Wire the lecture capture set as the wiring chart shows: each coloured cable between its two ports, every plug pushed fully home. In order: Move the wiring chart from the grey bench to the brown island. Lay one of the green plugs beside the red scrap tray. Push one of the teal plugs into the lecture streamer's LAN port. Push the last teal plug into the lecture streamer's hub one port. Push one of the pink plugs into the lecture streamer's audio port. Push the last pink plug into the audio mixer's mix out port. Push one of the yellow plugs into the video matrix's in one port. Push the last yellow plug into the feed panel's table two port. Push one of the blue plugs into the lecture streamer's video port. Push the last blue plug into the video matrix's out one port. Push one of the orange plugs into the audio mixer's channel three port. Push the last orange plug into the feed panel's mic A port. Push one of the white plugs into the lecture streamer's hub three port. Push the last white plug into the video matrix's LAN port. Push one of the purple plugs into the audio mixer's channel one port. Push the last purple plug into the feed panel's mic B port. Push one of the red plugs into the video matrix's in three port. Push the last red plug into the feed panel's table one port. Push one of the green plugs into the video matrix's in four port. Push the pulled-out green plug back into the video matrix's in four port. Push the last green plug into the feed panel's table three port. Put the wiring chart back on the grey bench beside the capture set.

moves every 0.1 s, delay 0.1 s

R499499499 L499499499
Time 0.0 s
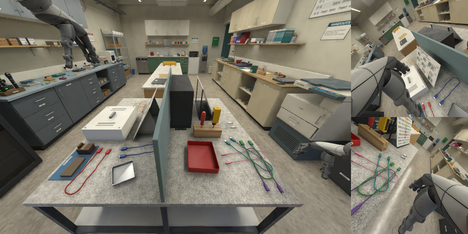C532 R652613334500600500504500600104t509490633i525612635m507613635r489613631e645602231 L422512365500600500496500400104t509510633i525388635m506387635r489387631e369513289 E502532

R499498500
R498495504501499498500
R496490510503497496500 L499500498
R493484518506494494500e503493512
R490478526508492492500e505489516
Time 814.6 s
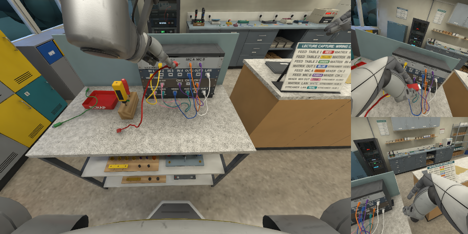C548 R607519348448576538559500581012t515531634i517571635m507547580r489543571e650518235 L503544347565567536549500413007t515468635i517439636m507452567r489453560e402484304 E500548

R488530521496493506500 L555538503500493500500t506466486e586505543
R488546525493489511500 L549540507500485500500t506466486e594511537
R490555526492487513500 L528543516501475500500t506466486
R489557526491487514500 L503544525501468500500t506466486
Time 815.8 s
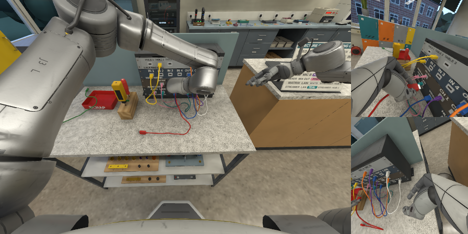C549 R592583376415547475505553584012t515531634i517571635m507547580r489543571e642527281 L500588388500567574600500500007t515468635i517439636m507452567r489454560e455515331 E500548

R489536513494495503500e489542533 L483503545t505466487
R491528510496498501500e490533524 L486498535501500500500t505466486
R496516505e493518514 L489496524t505466486
L491496518t505466487
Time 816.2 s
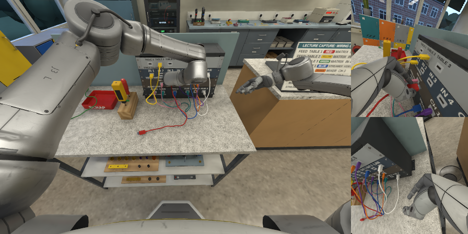C549 R589595381415543468499559581012t515531634i517571635m507547580r489543571e639539291 L495589404499567574600500502007t515468635i517439636m507452567r489454560e454519333 E500548

L493497510t504469488i506530485
L496498503t503477493i504522491
Lt503483496i503516494
hold
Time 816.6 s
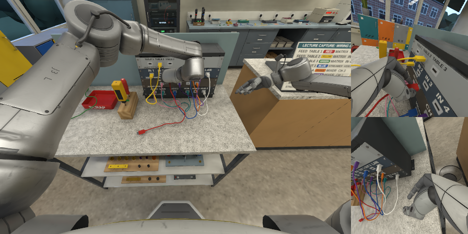C549 R589595381415543468499559581012t515531634i517571635m507547580r489543571e639539291 L494588407499567574600500501007t515469635i518439636m507452567r489454560e454520333 E500548

Lt503483495i502517493
Lt503482495
R498498499 L499498498
hold
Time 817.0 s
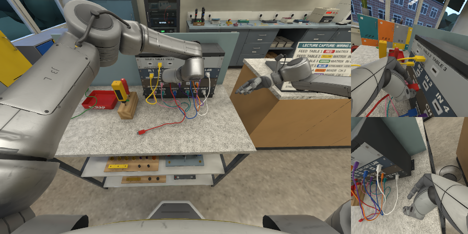C549 R589595382415543468500559581012t515531634i517571635m507547580r489543571e639539291 L494588407499567574600500501008t515469635i517439636m507452567r489454560e454520333 E500548

hold
hold
hold
hold
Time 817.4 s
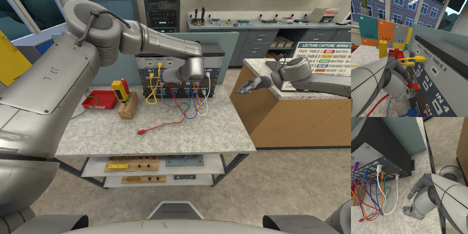C549 R589595382415543468500559581012t515531634i517571635m507547580r489543571e639539291 L494588407499567574600500501008t515469635i517439636m507452567r489454560e454519333 E500548

hold
R498499498
L499498500
L499498502
